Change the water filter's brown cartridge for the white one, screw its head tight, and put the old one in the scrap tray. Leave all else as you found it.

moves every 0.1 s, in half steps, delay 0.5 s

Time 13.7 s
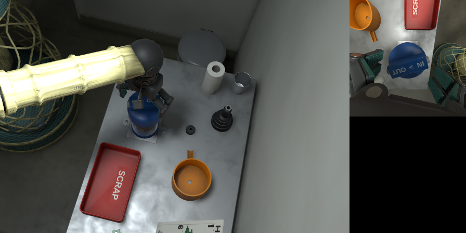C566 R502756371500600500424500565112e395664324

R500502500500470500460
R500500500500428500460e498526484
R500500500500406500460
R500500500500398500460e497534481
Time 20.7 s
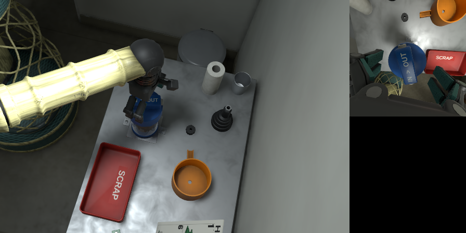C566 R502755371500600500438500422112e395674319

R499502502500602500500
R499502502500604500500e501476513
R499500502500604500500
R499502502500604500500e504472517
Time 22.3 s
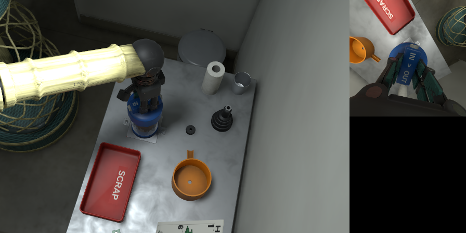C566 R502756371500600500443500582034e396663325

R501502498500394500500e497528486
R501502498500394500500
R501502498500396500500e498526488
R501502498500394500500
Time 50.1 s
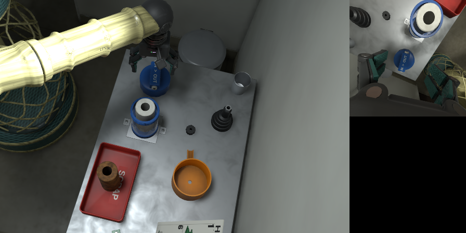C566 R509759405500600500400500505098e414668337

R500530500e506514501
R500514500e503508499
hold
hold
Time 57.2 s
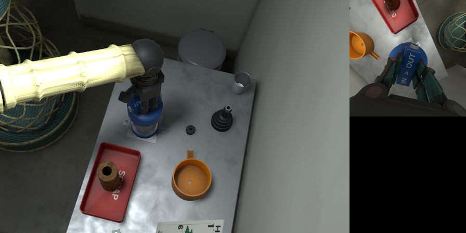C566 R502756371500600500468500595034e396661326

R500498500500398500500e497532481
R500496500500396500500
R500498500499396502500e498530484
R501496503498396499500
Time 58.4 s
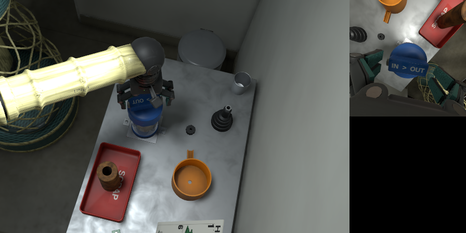C566 R503754371500600500405500469112e395672320

R501502503500406500460
R499506502500434500460e502514496
R499504502500470500460
R499502502500522500460
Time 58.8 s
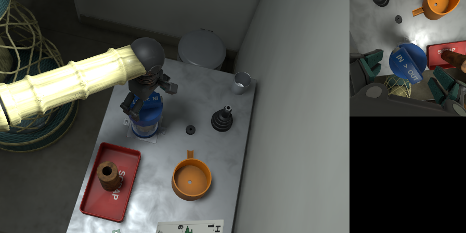C566 R503755371500600500455500411112e395677318

R500500500500566500460e501492503
R501500503500592500460
R502502501500602500466e501484507
R501502503500604500500
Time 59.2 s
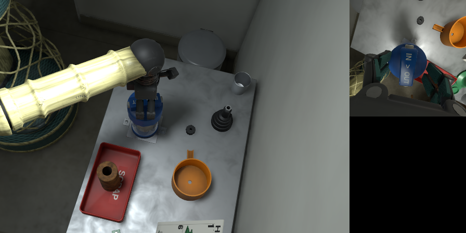C566 R503756371500600500504500400067e395681317

R501502503500604500500e499478508
R501502503500606500500e498482506
R501502503500604500500
R501502503500604500500e502476512
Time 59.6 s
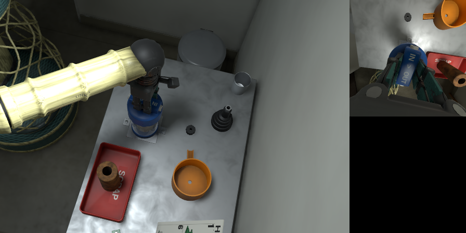C566 R503756371500600500445500416034e395677318

R501502503500604500500
R503502503500606500500e503476512
R503502503500604500500
R503502503500604500500e503474514
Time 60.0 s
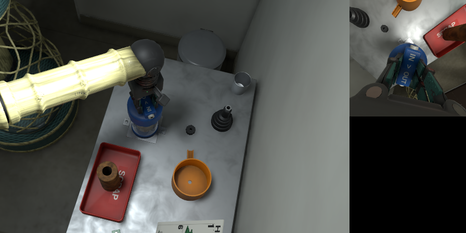C566 R502756371500600500402500481034e395672320

R504502502500604500500
R506502502500598500500e504474517
R506502502500588500540
R506500502500554500540
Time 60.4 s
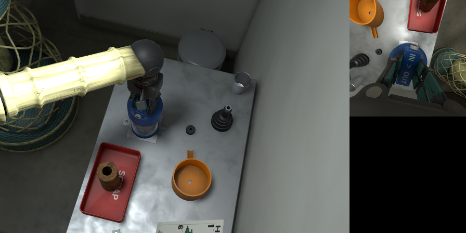C566 R502756371500600500417500556034e396667323

R504496502500510500540e500498500
R497494501500462500540e496514489
R496494498500422500537
R500496500500402500500e497530481
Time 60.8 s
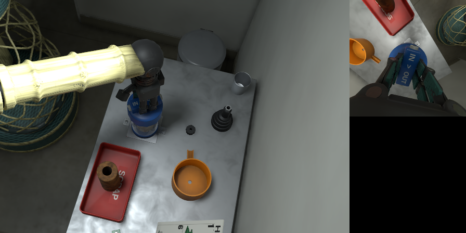C566 R502756371500600500477500597038e396661326

R502498501500396500500
R500498500498396499500e498530484
R499496502498396499500
R499496502500396500500e498524488
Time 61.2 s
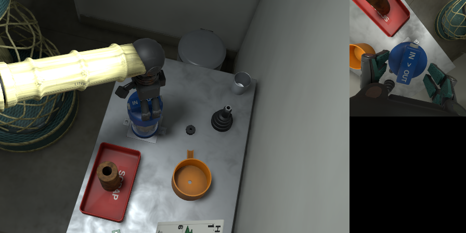C566 R502755371500600500455500589111e396662325

R499498502500396500500e499528487
R500502500500398500500
R500502500500398500500e498526488
R500502500500398500500
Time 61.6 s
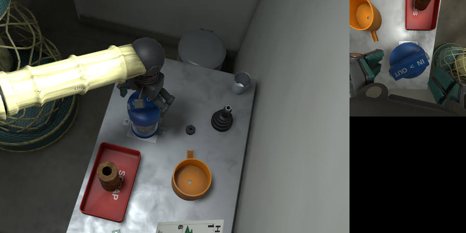C566 R503755371500600500405500531112e395669322

R502502501500396500500e501524492
R501504503500396500500
R499504502500396500500e501524492
R499502502498400499460
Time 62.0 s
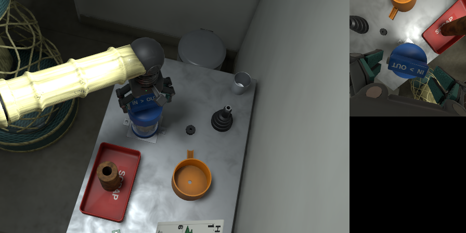C566 R502755371500600500411500454112e395674319

R500504500498424499460e502520494
R499504502500452500460
R500506500500478500460
R500502500500494500460
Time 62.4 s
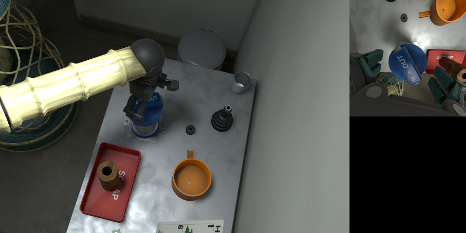C566 R503755371500600500472500404112e395679317

R499498502500500500460
R500500500500502500466
R500500500500504500500
R500500500500532500500
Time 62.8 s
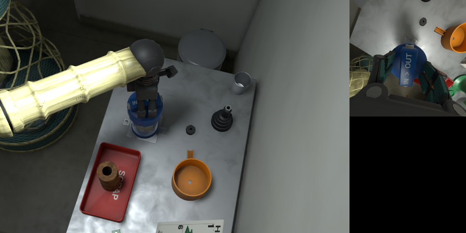C566 R503757371500600500512500401056e395682316

R500500500500566500500
R500500500500588500500e500486504
R499500502500598500500
R499500502500604500500e501482507
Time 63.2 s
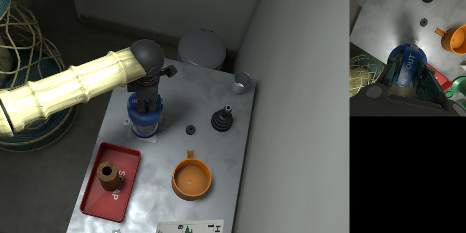C566 R503756372500600500512500401034e395682317

R499500502500606500500
R499500502500604500500e500480509
R501500503500604500500
R501500503500606500500e500480509
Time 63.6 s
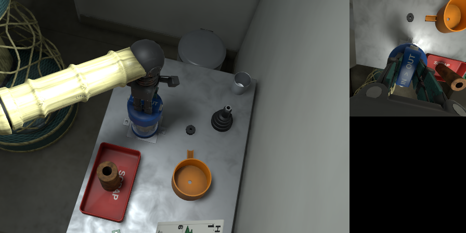C566 R503757371500600500453500412034e395678318

R501500503501604498500
R503500503501604498500e502480510
R503500503501604498500
R503500503501604498500e503474514
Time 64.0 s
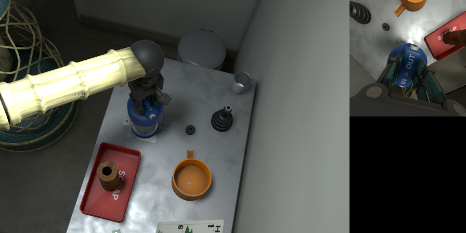C566 R502757371500600500404500473034e396673320

R505500504501604498500
R505500504501600498500e503474514
R506500502501592498500
R506498502501570498540e502482512
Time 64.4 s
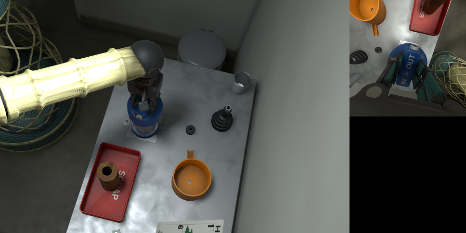C566 R502757371500600500413500550034e396668322

R506496502501526498540
R504494502500478500540
R500494500498434499540e497518488
R500494500498406499538
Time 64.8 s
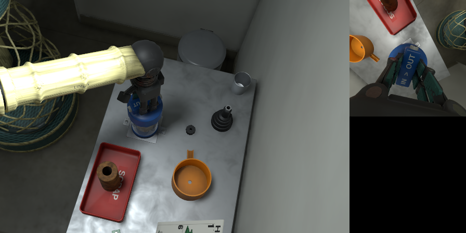C566 R502757371499600500471500596034e396662325

R500498500500396500500e497530481
R502498501500394500500
R499498502500396500500e497528486
R499496502500396500500
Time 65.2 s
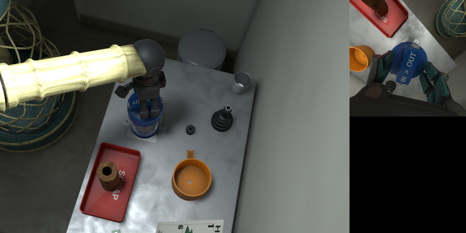C566 R503756372500600500461500592090e396663325

R499498502500396500500e499528487
R500498500500398500500
R500502500500398500500e500526489
R500502500500396500500
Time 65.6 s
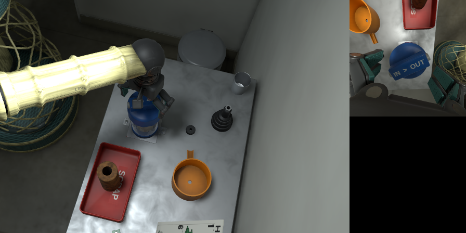C566 R503755371500600500407500536112e396669322

R500502500500396500500e500524491
R499504502498396499500
R499504502498398499500e500524491
R501502503500398500460
